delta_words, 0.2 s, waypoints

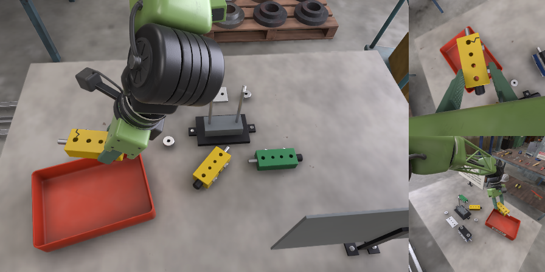R -157 450 260, -54 84 5, 9 0 100, 48. Base. Camera 638, 3 85 53, 100 -3 0

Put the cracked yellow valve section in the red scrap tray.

R left 36 down 21 near 24 cw 2 close 10 B500500500
